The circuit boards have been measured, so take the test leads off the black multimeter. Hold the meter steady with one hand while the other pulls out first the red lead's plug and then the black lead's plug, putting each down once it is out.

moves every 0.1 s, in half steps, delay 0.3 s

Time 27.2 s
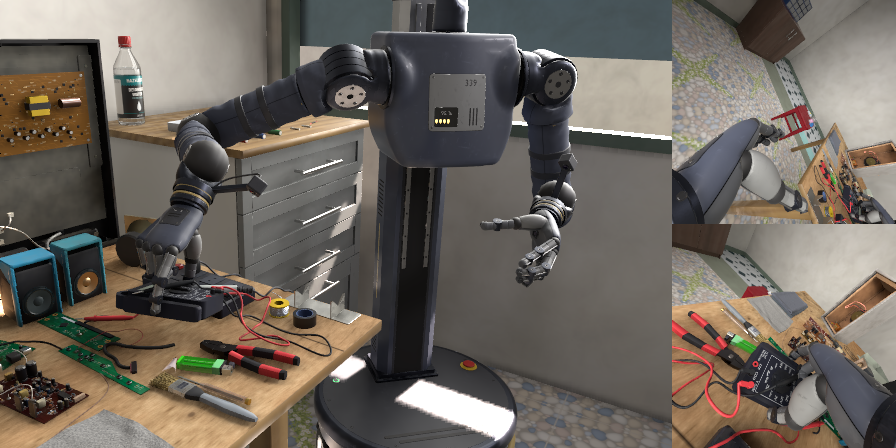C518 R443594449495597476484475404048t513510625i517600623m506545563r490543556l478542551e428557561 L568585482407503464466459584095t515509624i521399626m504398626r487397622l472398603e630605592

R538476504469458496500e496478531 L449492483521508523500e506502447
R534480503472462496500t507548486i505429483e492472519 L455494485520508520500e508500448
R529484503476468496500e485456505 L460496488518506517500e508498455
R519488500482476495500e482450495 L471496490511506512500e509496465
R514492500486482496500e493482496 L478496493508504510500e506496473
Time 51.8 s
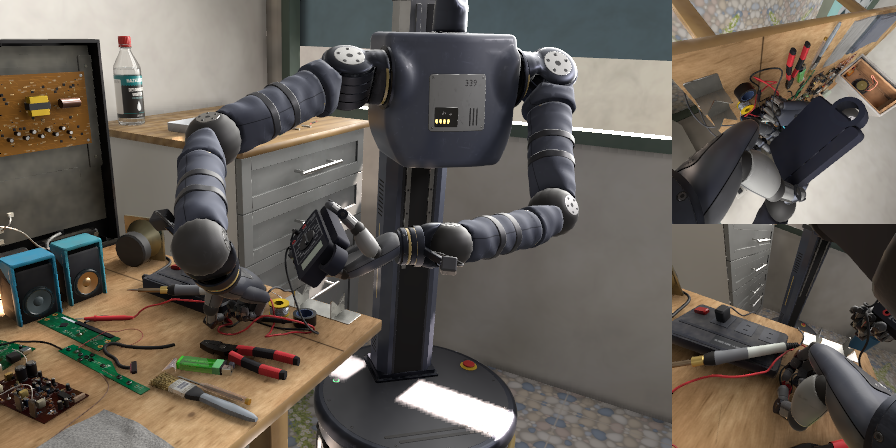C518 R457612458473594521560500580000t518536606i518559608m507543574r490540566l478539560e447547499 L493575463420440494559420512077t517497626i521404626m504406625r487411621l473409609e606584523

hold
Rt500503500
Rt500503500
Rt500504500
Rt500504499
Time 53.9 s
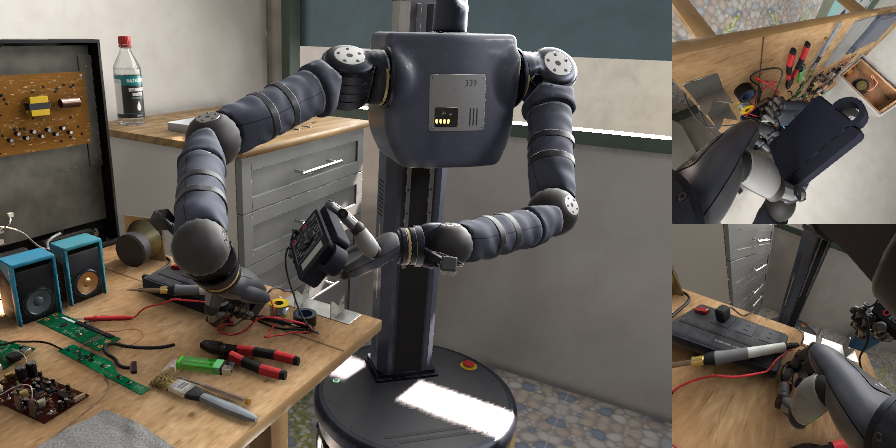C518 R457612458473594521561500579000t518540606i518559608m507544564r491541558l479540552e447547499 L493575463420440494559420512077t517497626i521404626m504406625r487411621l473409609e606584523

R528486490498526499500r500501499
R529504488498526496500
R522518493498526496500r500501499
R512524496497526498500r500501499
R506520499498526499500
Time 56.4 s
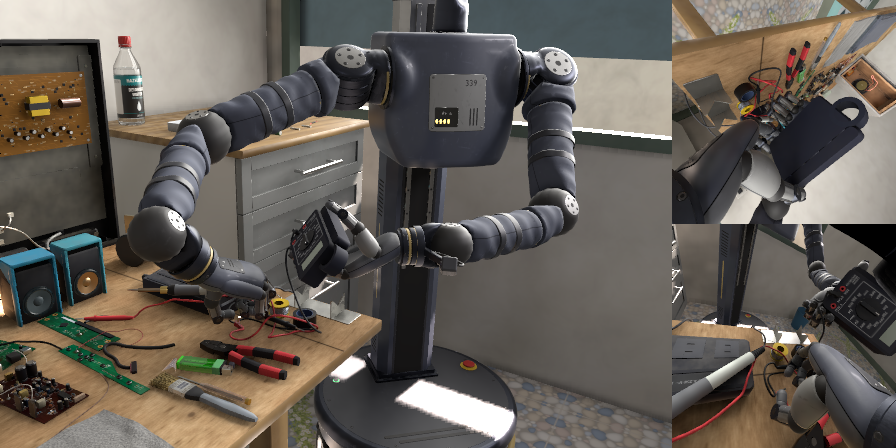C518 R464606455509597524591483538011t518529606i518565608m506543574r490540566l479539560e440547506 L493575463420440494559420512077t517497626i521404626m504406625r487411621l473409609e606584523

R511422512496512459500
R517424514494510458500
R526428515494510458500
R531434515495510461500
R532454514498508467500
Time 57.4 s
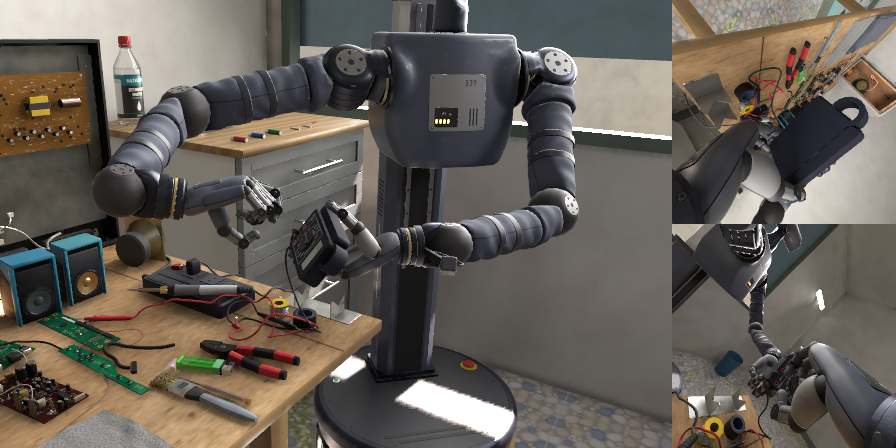C518 R477574461569572508568432528011t518529606i518565608m506543574r490540566l479539560e429538522 L493575463420440494559420512077t517497626i521404626m504406625r487411621l473409609e606584523

R517512507497508472500e513572523
R518516505498504484500e513556516
R521516504499502494500e511538509 L502498501
R521512504e508526505
R517510504e507520504
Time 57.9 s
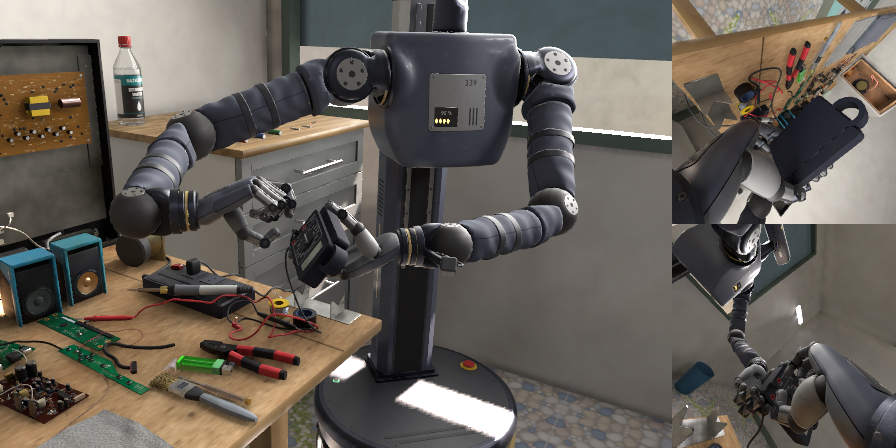C518 R483574462583556502554420526011t518529606i518565608m506543574r490540566l479539560e431553527 L493575463420440494559420512077t517497626i521404626m504406625r487411621l473409609e605584523

R511506502e506516502
R506504502e506514502
hold
hold
hold
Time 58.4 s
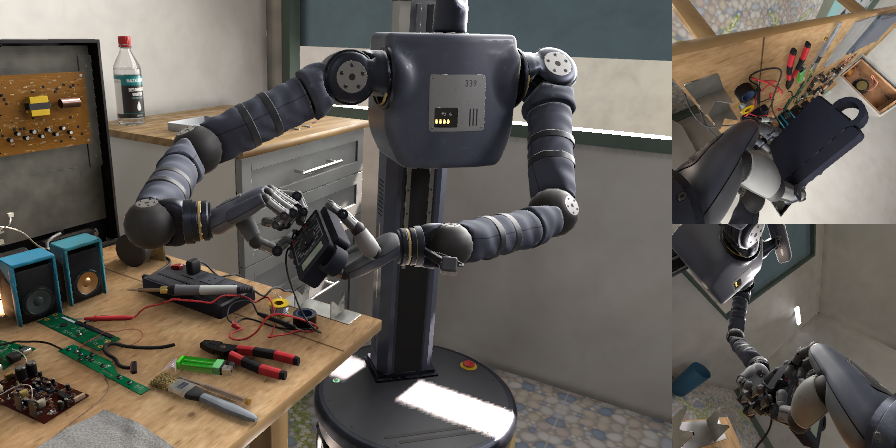C518 R487577463583556501553420526011t518529606i518565607m506543574r490540566l479539560e433559529 L493575463420440494559420512077t517497626i521404626m504406625r487411621l473409609e606584523

R498502503
R496504507t500504500i501496500e501510506
R498504506t500505500
Ri501495500
Ri500495500
hold
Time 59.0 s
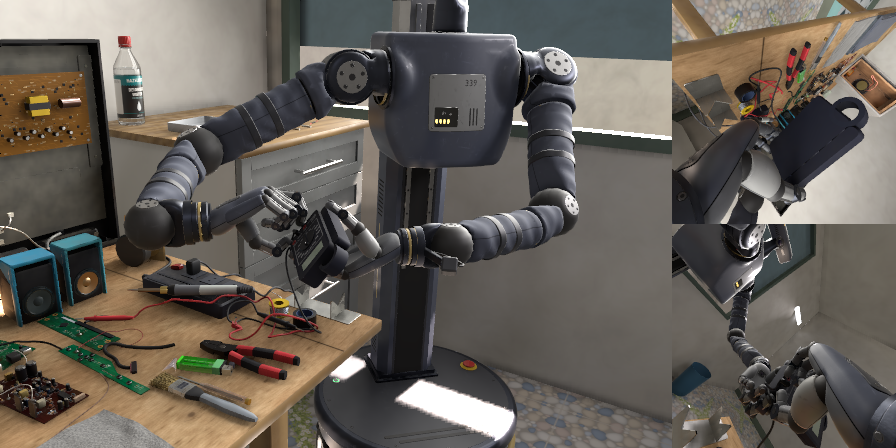C518 R486578464583556501554420526008t518530606i518563608m506543574r490540566l479539560e433560530 L493575463420440494559420512077t517497626i521404626m504406625r487411621l473409609e606584523

Rt500502500i500495500
Rt500503500i500501500
Ri500501500
Rt500504500
hold
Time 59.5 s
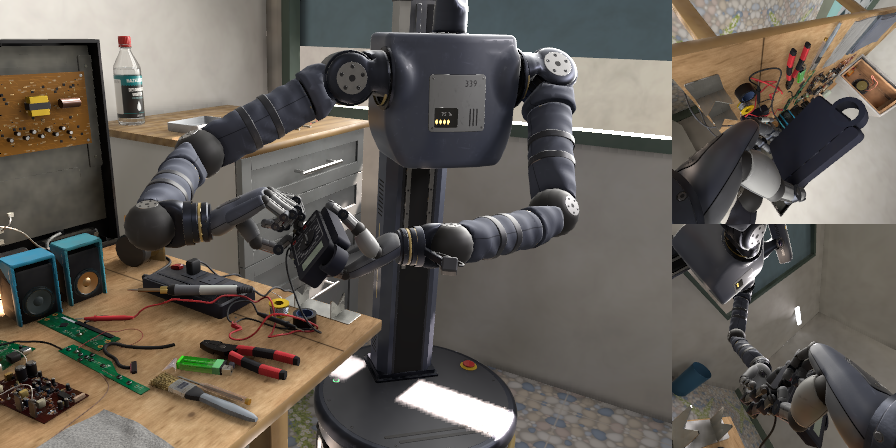C518 R486578464583556501553420526002t518534607i518558608m506543574r490540566l479539560e433560529 L493575463420440494559420512077t517497626i521404626m504406625r487411621l473409609e606584523

Rt500504500
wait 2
Rt500502497i500496498m500500499
Rt501508494i502490495m500500497r500500498l500501498
Rt502515490i503485491r500500497l501500497
Rt502516490i503485491m500500497l501501497
Ri502486491m500500497r500500497l501501497
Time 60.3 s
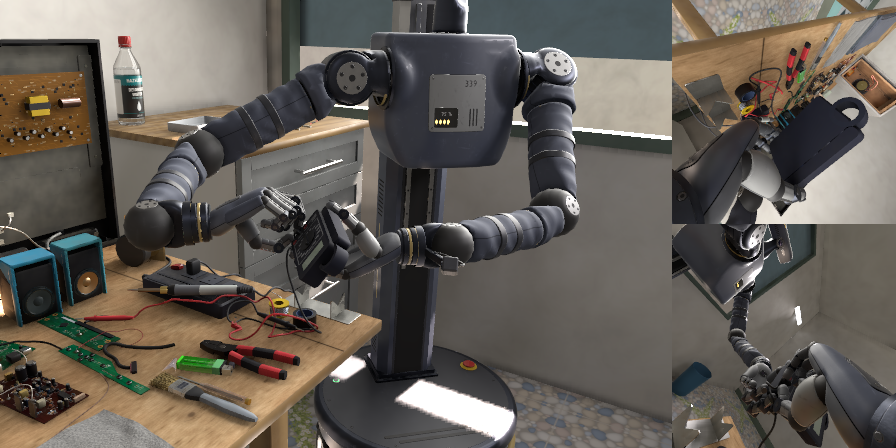C518 R486578464583556501553420527000t517536606i519558607m506544573r490540565l478539559e433560529 L493575463420440494559420512077t517497626i521404626m504406625r487411621l473409609e606584523

Ri502486492m500500497r500500497
Rt503515491m500500497l500500498
Ri502486492m500500497r500500497l500500498
Rm500500497l500500498
Rt504515491i503485492m500500497r500501497l500501498
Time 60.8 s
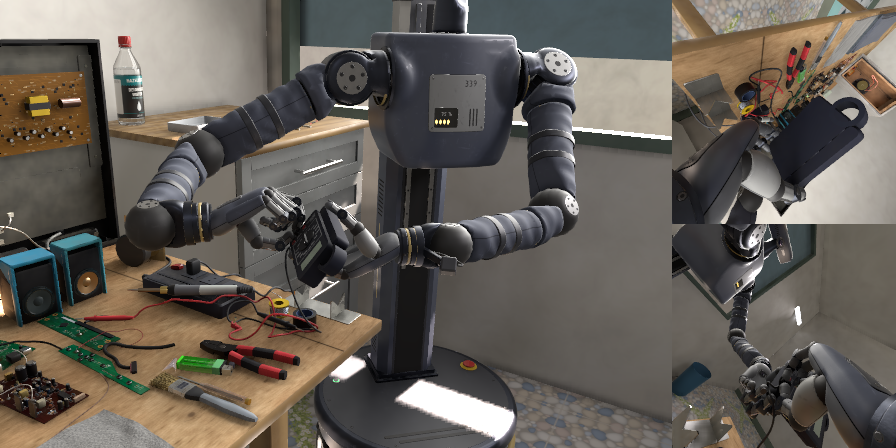C518 R486578464583556501554420527000t516539605i519556606m506544568r490540561l479540555e433560529 L493575463420440494559420512077t517497626i521403626m504406625r487411621l473409609e606584523

Rm500500497l500501498
Rt504516490
Ri503485491m500501498r499501498l500501498
R497498501
R496496499e506508499
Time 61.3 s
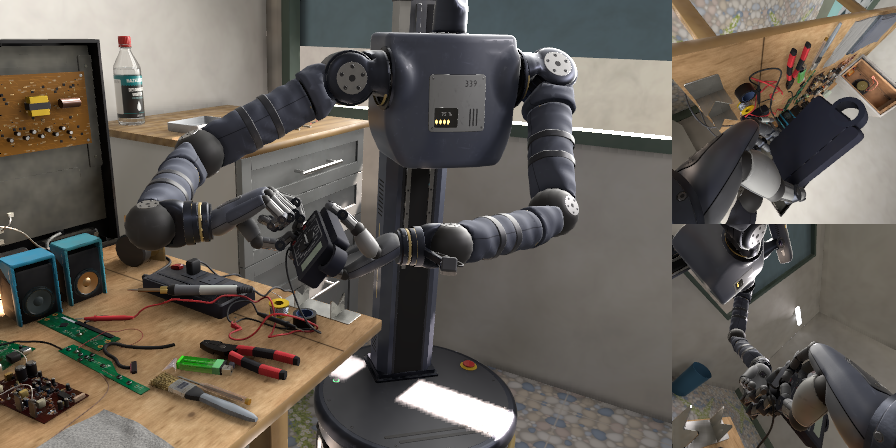C518 R486578464583556501554420527000t516539606i519555607m506544564r490541557l479541552e433560529 L493575463420440494559420512077t517497626i521403626m504406625r487411621l473409609e606584523

R491494499t504516489i503484490r500501499e507514500
R489494498e507512497
R487492498t504516489r500501500
R485490497
R482488498t504517489i503483489
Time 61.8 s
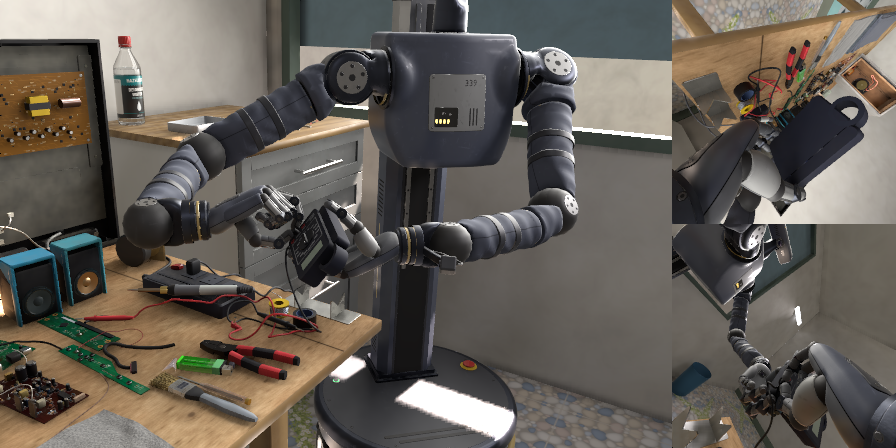C518 R485577464583556502554420526000t516540606i519556608m506545563r490542556l478542551e434562530 L492574463420440494559420512077t517497626i521403626m505406625r487411621l473409609e605584523

R479486496 Lt502446489i499530501
R479484496i503483489
R485486497t505513492i502487493
R485486497t505512493i502488494
R487488498
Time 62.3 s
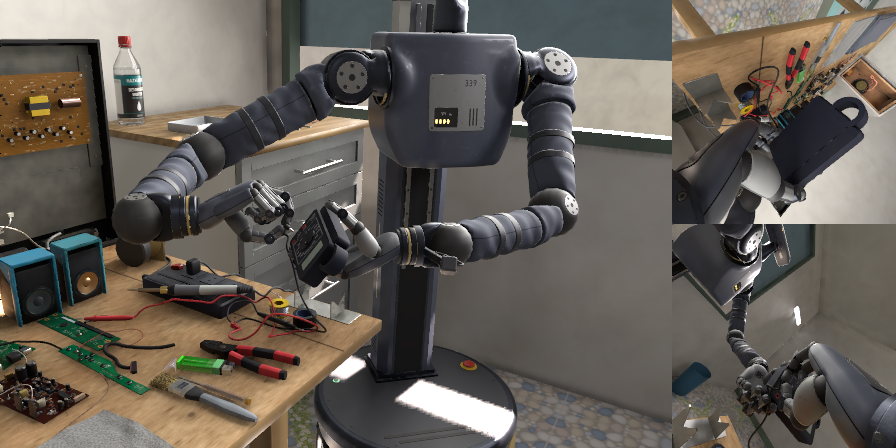C518 R481574463583556501554420526000t514540606i519554607m506545563r490543556l478542551e434561529 L493575463420440494559420512077t517497626i520404626m504406625r487411621l473409609e606584523

hold
R498498499t505509495i502492496
hold
hold
hold
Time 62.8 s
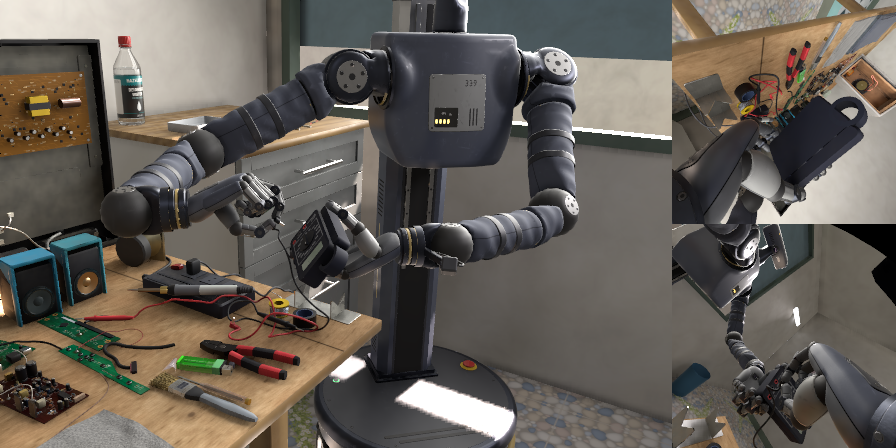C518 R479572462583556501553420526000t514539607i519554608m506545563r490543556l478542551e434560528 L493575463420440494559420512077t517497626i520404626m504406625r487411621l473409609e606584523

hold
hold
R502500501
hold
hold
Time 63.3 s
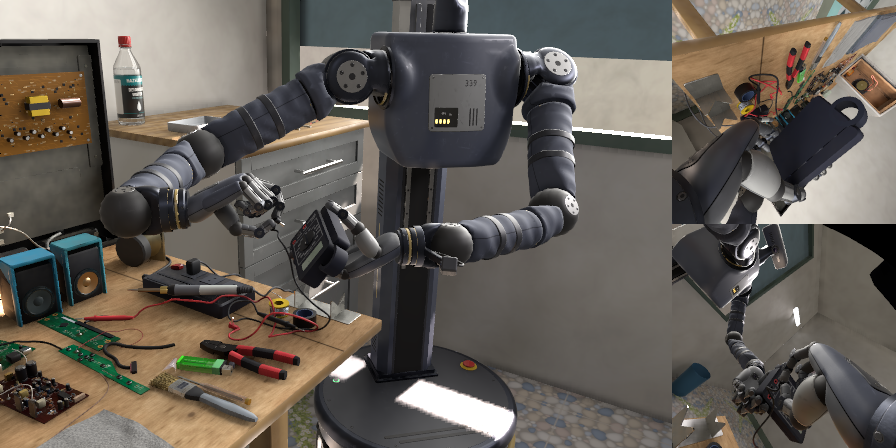C518 R479572462583556501554420526000t515539607i521554608m506545563r490543556l478542551e434560528 L493575463420440494559420512077t517497626i520404626m504406625r487411621l473409609e606584523

hold
R487502494503508517500e492490509
R476508486506518535500e482474517
R470526483507524540500t504510494i499492495
R476546482507524540500t504509495i499493496
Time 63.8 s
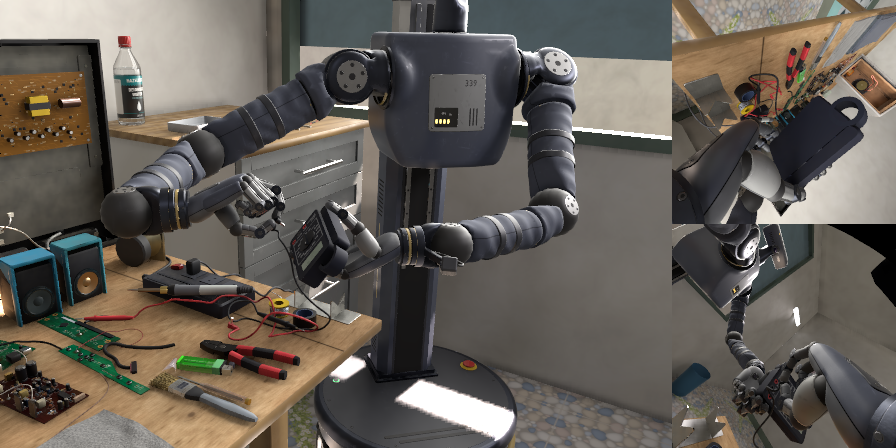C518 R478573462580559500558422524000t515539607i521554608m506545563r490543556l478542551e433559529 L493575463420440494559420512077t517497626i520404626m504406625r487411621l473409609e606584523

R482560483507524540500
R490562486504522541500t504511494i502491495
R495564489506522542500t505513492i502489493e483466518
R498564492507524540500t505515491i502488492e485464516
R502566494507524540500t505516490i501487491e487466513
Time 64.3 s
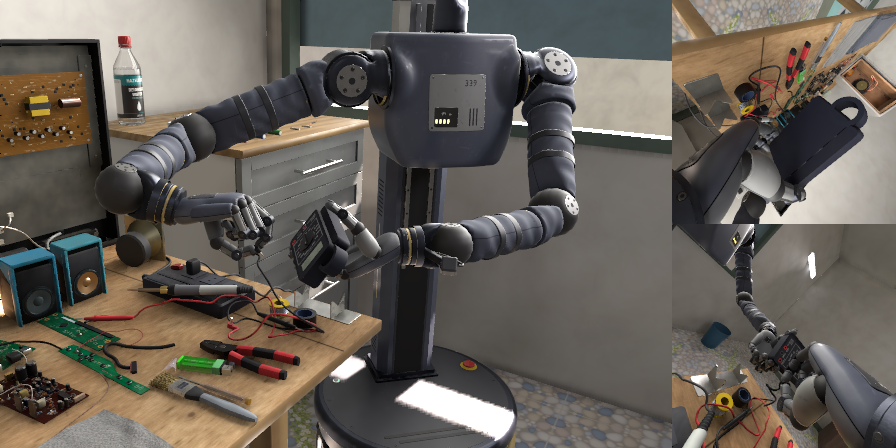C518 R471586457552585490586449505000t514539607i519554608m506545563r490543556l478542551e428551534 L493575463420440494559420512077t517497626i520404626m504406625r487411621l473409609e606584523

R502564494505524539500t506517489i502485490e488464507
R501560496504522541500t506518489
R502556497506522542500
R503546499507524540500
R503534499505522537500
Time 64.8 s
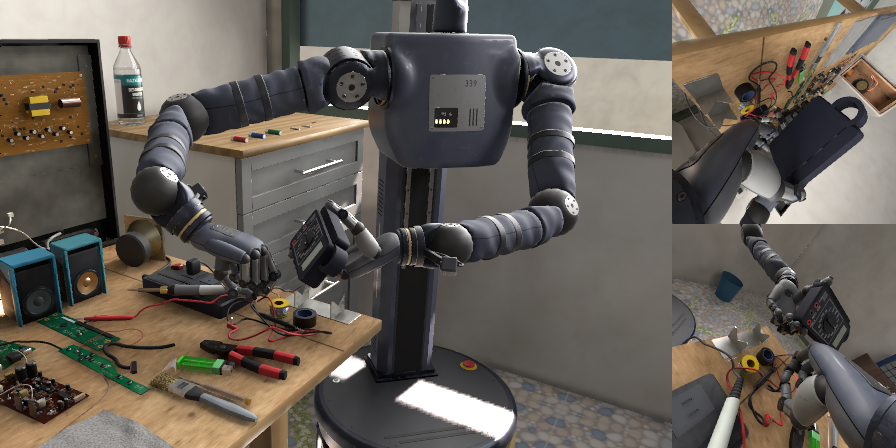C518 R469606455509599490597489480000t514540606i519554607m506545563r490543556l478542551e425542536 L493575463420440494559420512077t517497626i520404626m504406625r487411621l473409609e606584523

R503522499502514523500
R501514498
Rt506512492i502490493m500500502r500499502l500499501
Rt505501498i500501498m500499504r500499503l501499503
Rt504492501i499508500m500499509r500498508l501498507
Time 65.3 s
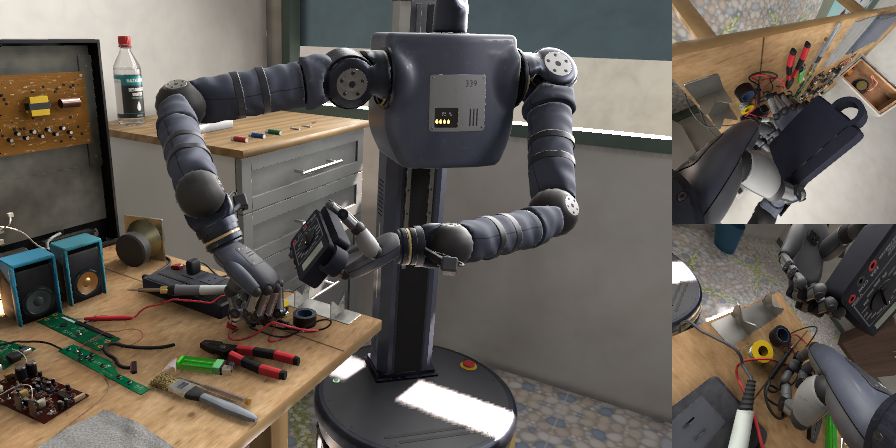C518 R469613455487599493594510468000t513540606i519554607m506545563r490543556l478542551e425538533 L493575463420440494559420512077t517497626i520404626m504406625r487411621l473409609e606584523

Rt504492500i498509501m500501507r500499505l500498505
Rt503491501i498509502m500500503l500499503
Rt501496500i499503501m500500502r500500502l500500502
Rt500499500m500500502
Ri500499500r500500502
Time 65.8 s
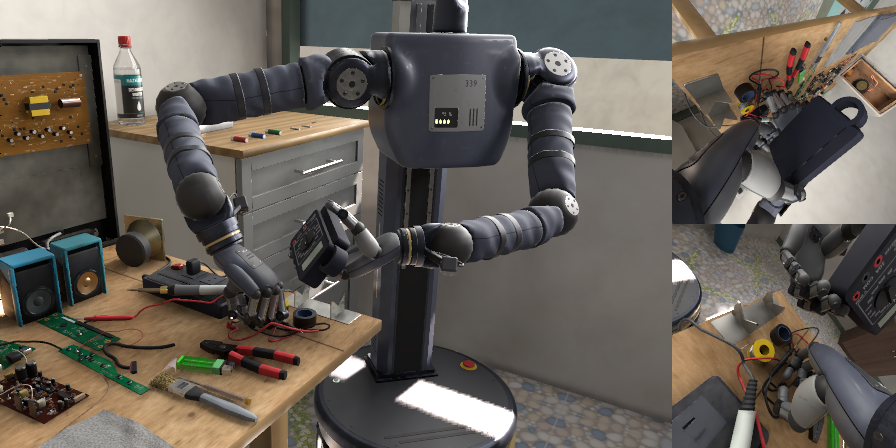C518 R468613455487599493594510468008t518531606i518563608m506544571r490541563l478539557e425538533 L493575463420440494559420512077t517497626i520404626m504406625r487411621l473409609e606584523

Rm500500502r500500502l500500502
hold
hold
Rm500500501l501500500
hold
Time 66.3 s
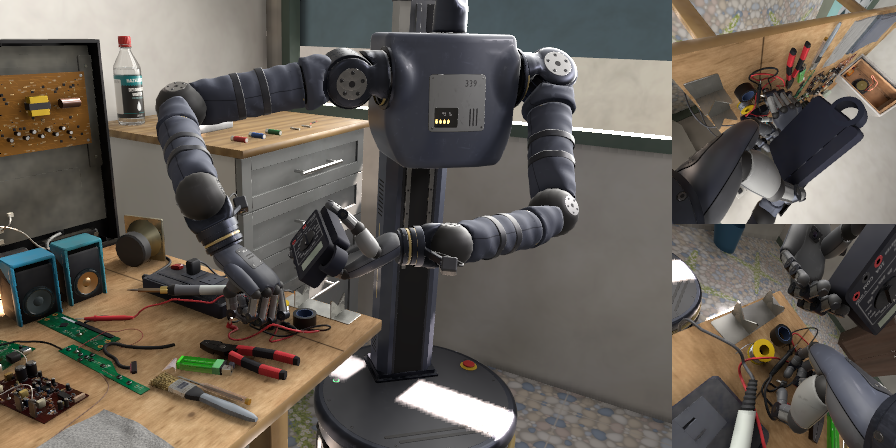C518 R468613455487599493594510468008t518531606i518563608m506544574r490541566l478539560e425538533 L493575463420440494559420512077t517497626i520404626m504406625r487411621l473409609e606584523

hold
hold
hold
R500488500t500497500i500502500
R500476500t499489501i499511500
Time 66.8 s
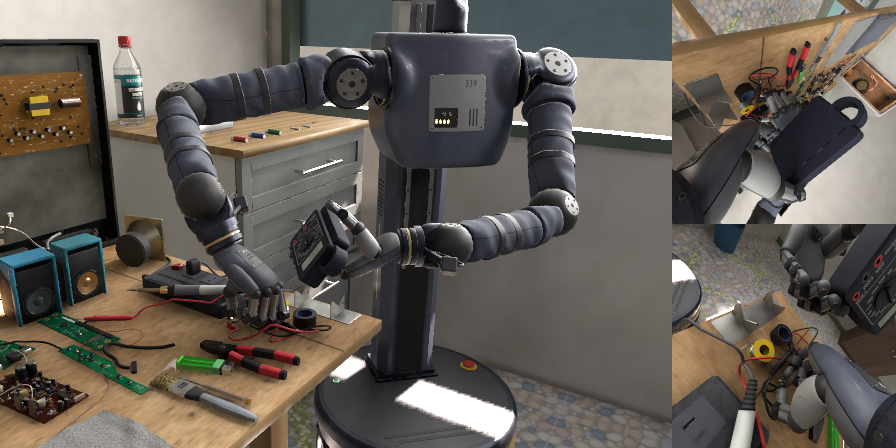C518 R468613455487599493594510468007t518531606i518563608m506544574r490541566l479539559e425538533 L493575463420440494559420512077t517497626i520404626m504406625r487411621l473409609e606584523

R496470499501496491500t497482505i497519505
R493470500504492479500t497482512i497523516
R489464498503490473500t498478516i498526516
R491460496503488473500t500477512i500521509
R494456494502488475500t503482506
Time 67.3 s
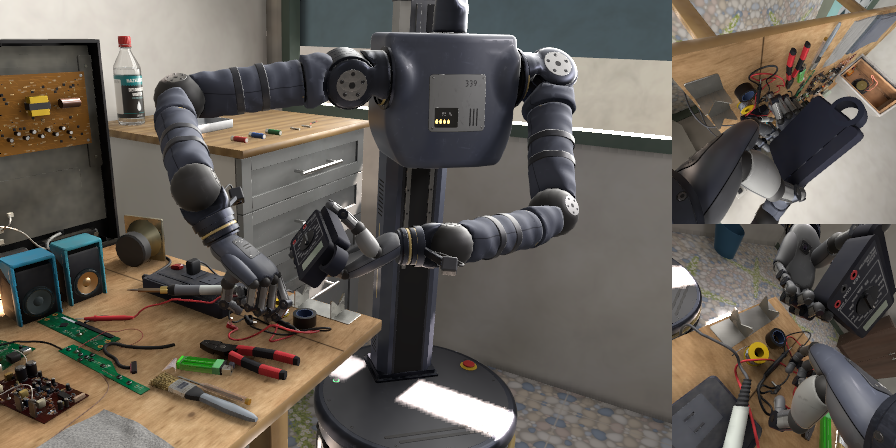C518 R468608455494600494596504471033t516515612i515582616m506544574r490541566l479539559e425534533 L493575463420440494559420512077t517497626i520404626m504406625r487411621l473409609e606584523

R499456494502490475500t500491501
R499456494502490475500
R500458493503488473500
R504458491503488473500
R504458491503490473500
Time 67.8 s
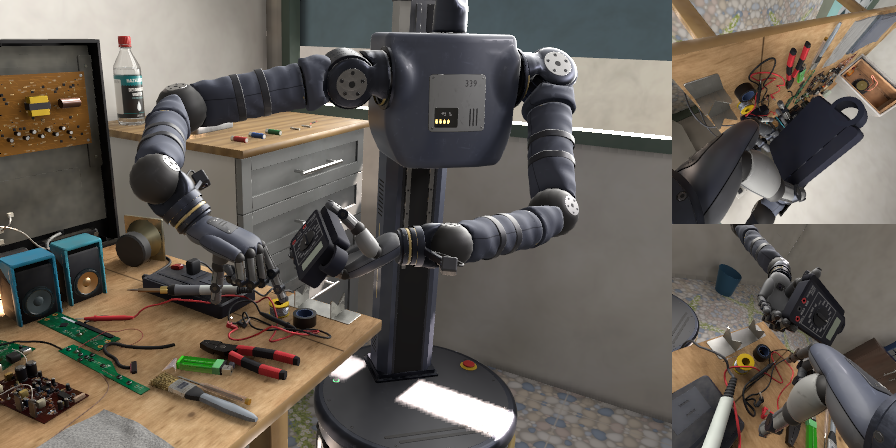C518 R467595453522598497596478482067t515491624i515603625m506544574r490541566l479539559e426541533 L493575463420440494559420512077t517497626i520404626m504406625r487411621l473409609e606584523

R504460491504490476500
R507460490504488476500
R509460489502488475500
R511462491503490473500
R514462490503490473500
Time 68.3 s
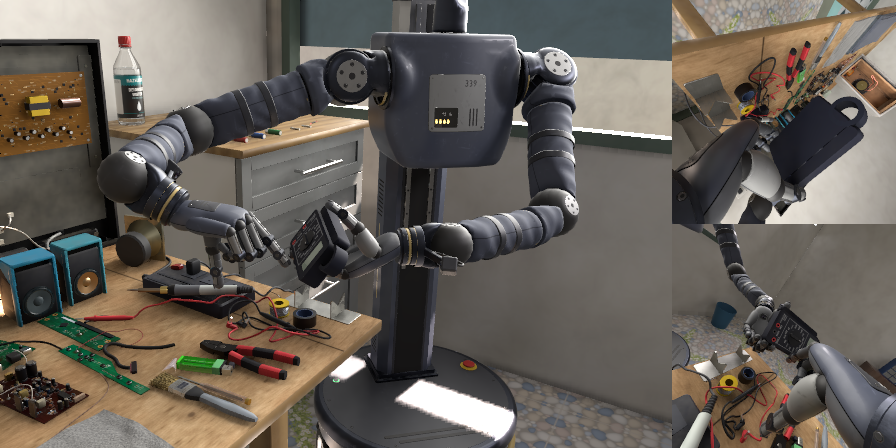C518 R469583450545589503589456491067t515491624i515603625m506544574r490541566l479539559e431550526 L493575463420440494559420512077t517497626i520404626m504406625r487411621l473409609e606584523

R517462489502490475500
R519464489502488475500
R521466490504488476500
R524470489505490474500e526510467
R529476493503490473500
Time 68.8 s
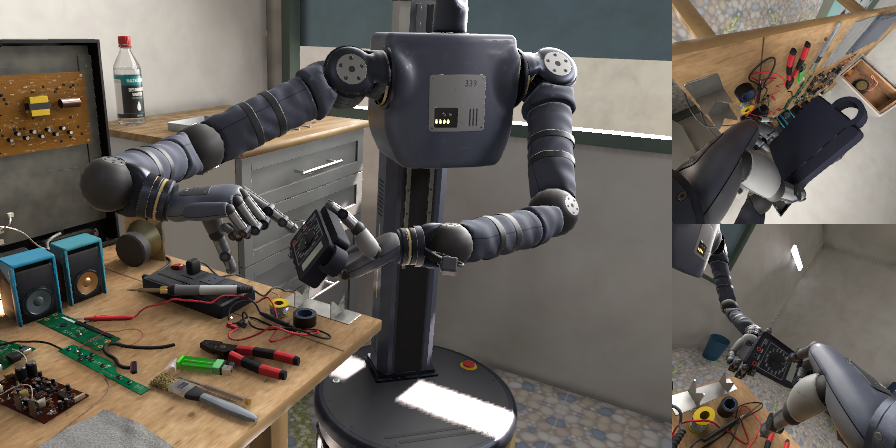C518 R474573448564576510577436498067t515491624i515603625m506544574r490541566l479539559e437556517 L493575463420440494559420512077t517497626i520404626m504406625r487411621l473409609e606584523

R535486494502490475500
R537496498501490477500
R531504501501494484500
R522508503
R522514507
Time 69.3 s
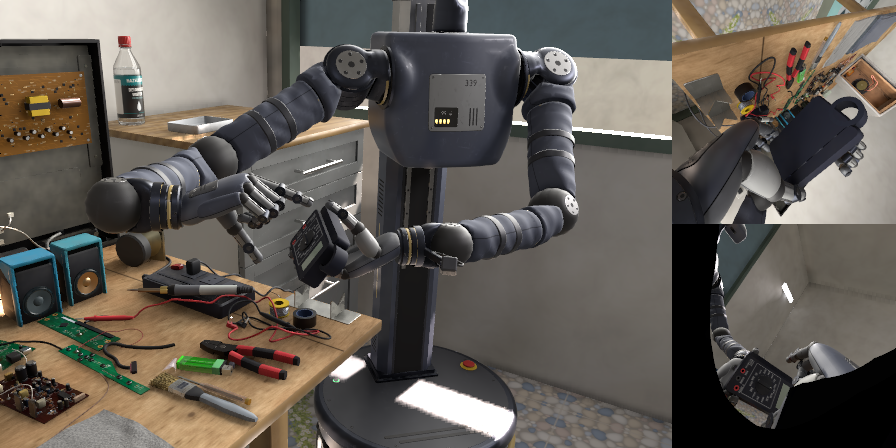C518 R482568446577561518561421502067t515491624i515603625m506544574r490541566l479539559e445561509 L493575463420440494559420512077t517497626i520404626m504406625r487411621l473409609e606584523

R526518508
R524518507
R523516505
R520514506
R518512505
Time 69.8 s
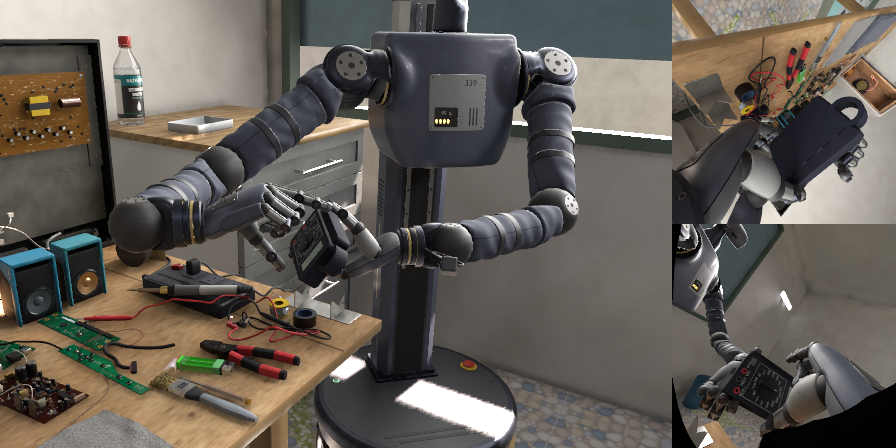C518 R489572448579559519559419502067t515491624i515603625m506544574r490541566l479539559e446565511 L493575463420440494559420512077t517497626i520404626m504406625r487411621l473409609e606584523

R514510504
R512508503t500504500i500493501
Rt500505500
Rt500505500i500494500
Rt500505500i500496500
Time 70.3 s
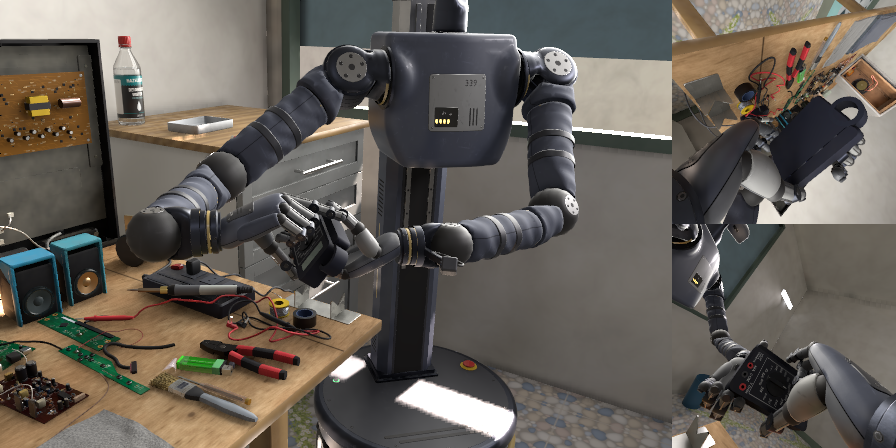C518 R493575449579559519559419503065t515492624i515601625m506544574r490541566l479539559e447567513 L493575463420440494559420512077t517497626i520404626m504406625r487411621l473409609e606584523

Rt500505500i500496500
Rt500505500i500499500
Rt500509501i501490501
Rt501532499i502467499m500500497r500500498l500500498
Rt503552491i504447490r500500497
Rt504558486i505442485m500500497l500500497
Rt505559485i507442484m500500497r500500497
Rt505558485m500500497r500500497l501501498
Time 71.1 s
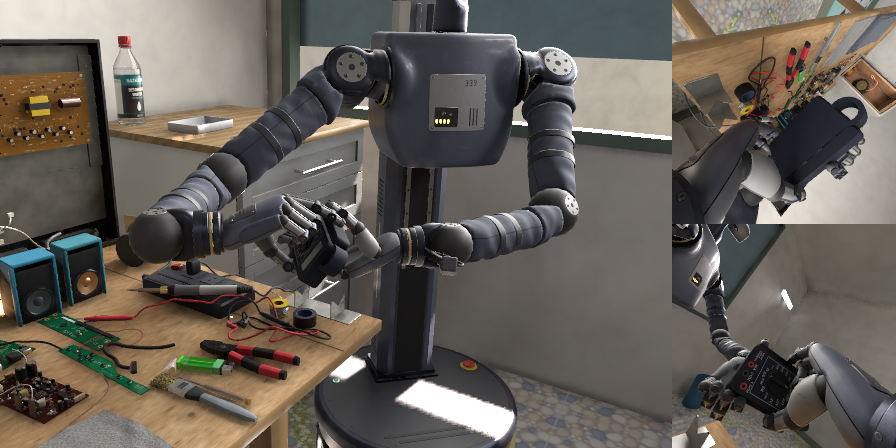C518 R493575449579559519559419502052t515501625i514592626m506544572r490541564l479539558e447568513 L493575463420440494559420512077t517497626i520404626m504406625r487411621l473409609e606584523

Rt504555486i505439484m500500497l501501498
Rm500500497r500500497l501501498
hold
Rm500500497r500501497l500500498
hold
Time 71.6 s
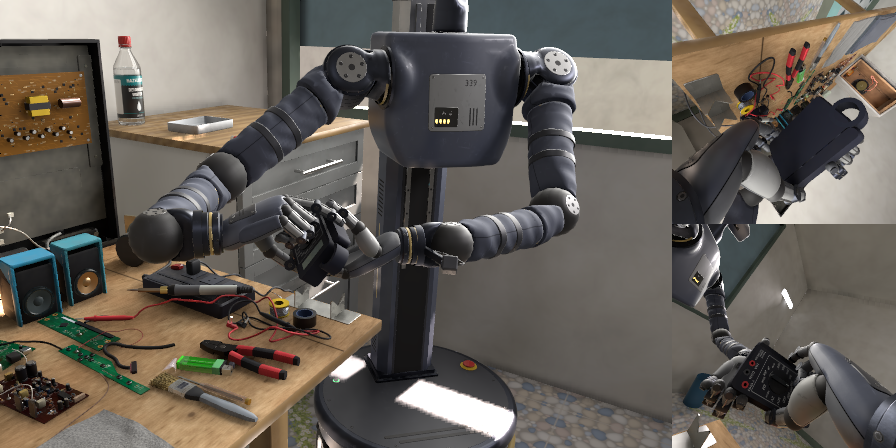C518 R493576449578559519560420503050t514505625i515596624m506544567r490541560l479541554e447567513 L493575462420441494558420512077t516497626i520404626m504406625r487411621l473409609e606583523

Rt506553486m500500497r500501498l500500498 Lt502458495i500522502m500518498
Lt500486501i500507501m500506500
Lt500501500i500499500m500499500r500499500l500499500
Rm500501499r499501499l500501499 Lt500501500i500498500m500498500r500497500l500498499
Lt500501500i500497500m500496500r500496500l500497499
Lt500502500i500497500m500495500r500495500l500495498
Lt499505499i500495499m500492500r500488500l500492497
Lt498507498i500495498r500489500l500491496
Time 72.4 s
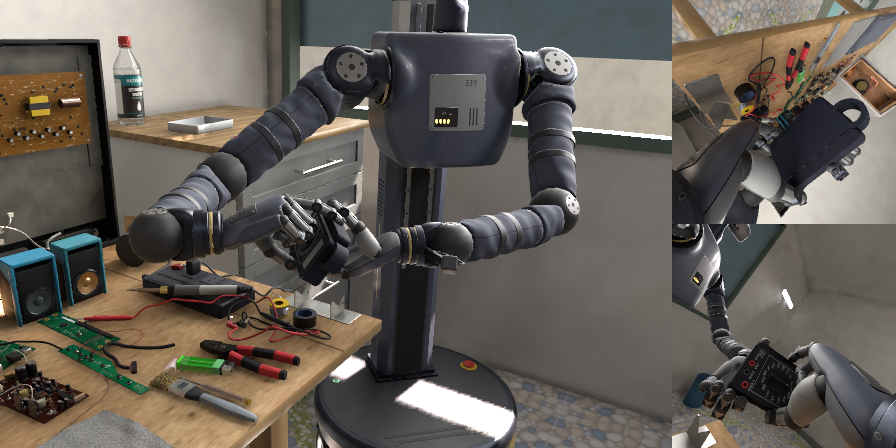C518 R493576449579559518559420503050t514506625i515596624m506545563r490542556l478541551e447567513 L493575463420441494558420512085t517502625i521401626m504404625r487408622l473409609e606584523

Ri506436484r500501499 Lt498507498l499493496
Li501500500
Lt500501500
hold
Li500498499
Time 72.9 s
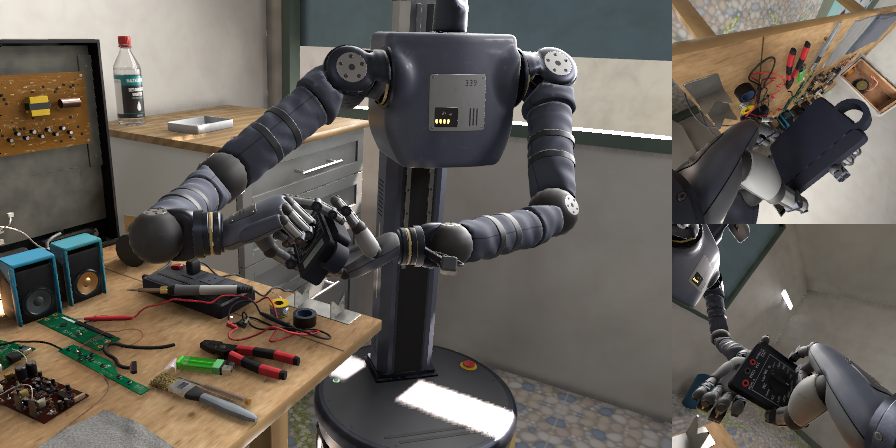C518 R493575449579559519559419503050t515507625i515597623m506545563r490543556l478542551e447568513 L493575463420440494559420512096t515510623i520398625m504396625r487396622l473400604e606584523

Re507508497
Re519522496
Re528530494 Li500496499
Rt505550487e530530494
Re533528493 Li500495498
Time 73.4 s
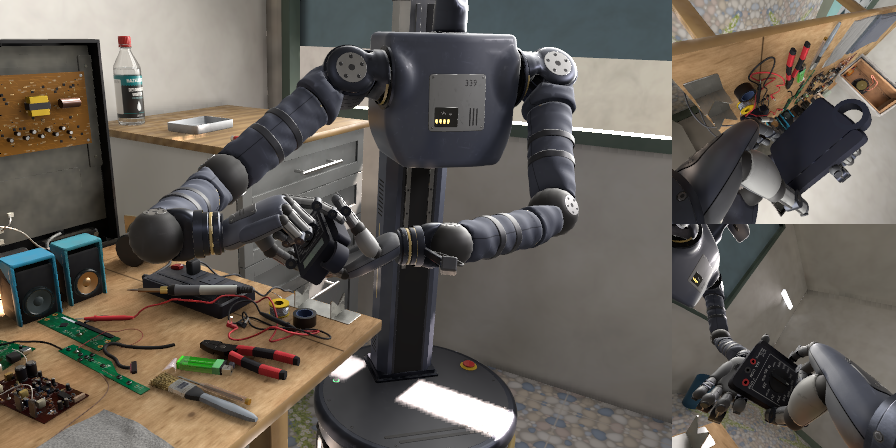C518 R493575449579558519559419503050t515507625i515598623m506545563r490543556l478542551e449570512 L493575463420440494559420512096t515510624i521400626m504396625r487396622l473401605e606584523

Re534526491 Li500499500
R496494499 L508504503
R488490497 L516510505e518504502
R479482496 L528514509e533504500
R474478495 L540514512e547504502
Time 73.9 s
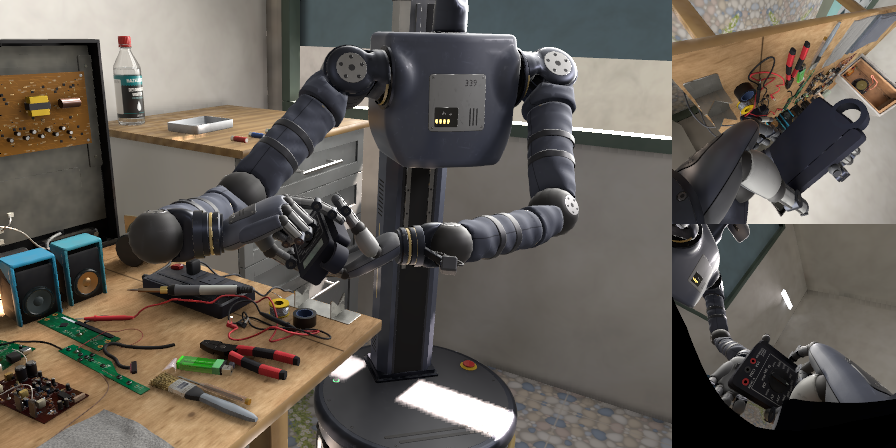C518 R493575449579558518559419502050t516507625i515598623m506545563r490543556l478542551e456576511 L493575463420440494559420512096t515510624i521397625m504396625r487396622l473401605e606584523

R476486496500508500500 L551512514e557504504
R481498500497518501500 L554508519e558510514
R478508505496530499500 L557502523
R471510507497538498500 L558494524
R464514507498546499500t503550487i506434484 L559488522
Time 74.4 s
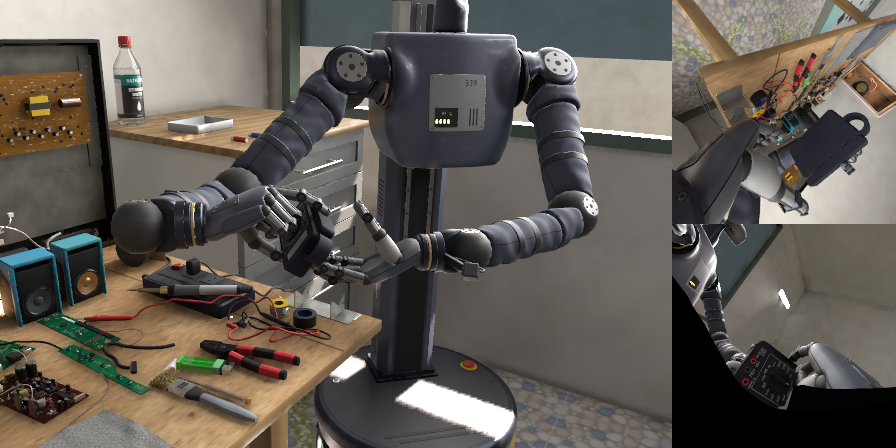C518 R487572447580559513559420499050t516507625i515598623m506545563r490543556l478542551e453574512 L504579466420440494559420512096t515510624i521397625m504396625r487396622l473401605e619585525

R461514508497550501500 L557486523
R460514510496552499500 L555484522
R460514510496554499500 L554480524
R460516510497554501500 L551480521
R462514511497552501500 L543482519
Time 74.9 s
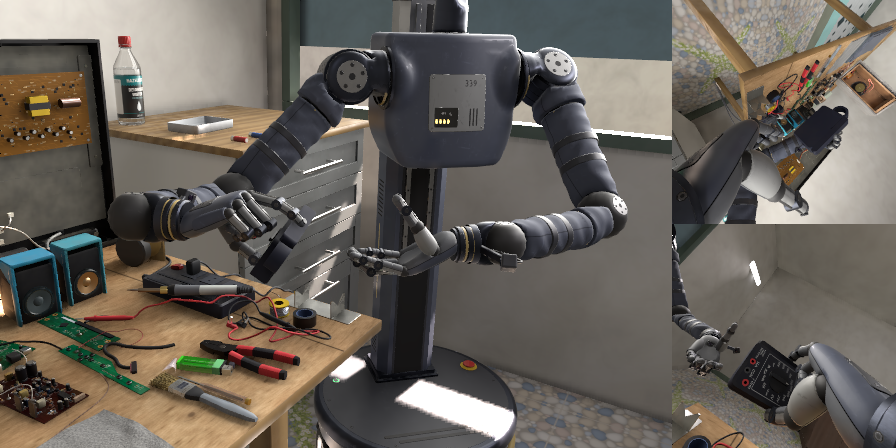C518 R476576448577558473553419475050t515507625i516598623m506545563r490543556l478542551e449583534 L521575473420441493559420512096t515510624i521397625m504396625r487396622l473401605e635586529

R463514509496552502500 L532486514
R463516509496554502500 L521490509
R463516509497552501500 L509494504
R464516507500550500500
R463516505508548505500
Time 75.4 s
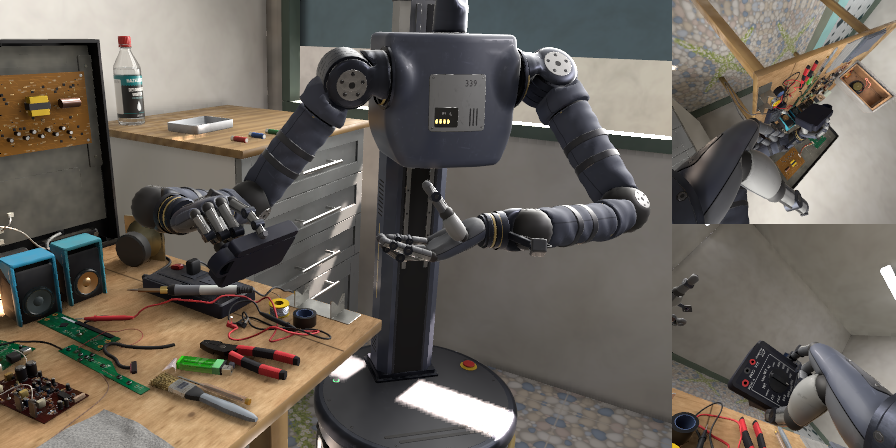C518 R465581449553558438536418455050t515507625i516598623m506545563r490543556l478542551e456592556 L530572476420440494559420512096t515510624i521397625m504396625r487396622l473401605e646584533

R465514506519546510500
R468514505527546510500
R469514504528544509500e472472539
R470512502529544507500t505550487i505433484e493492514
R468514501528546504500e522518485
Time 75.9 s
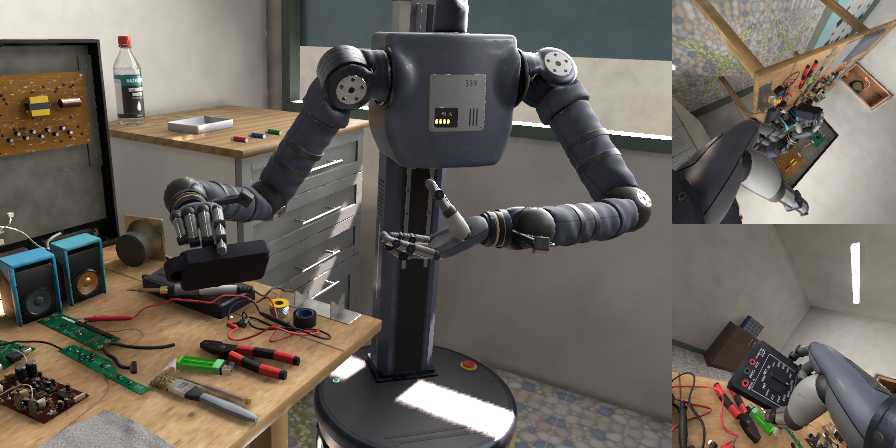C518 R454586450519570432516429431050t515507625i516598623m506545563r490543556l478542551e459592571 L530571476420440494559420512096t515510624i521397625m504396625r487396622l473401605e646584533

R467518500531546501500e543536464
R466520501532548499500
R466522501531548496500
R467526500530546494500
R468528498532544492500
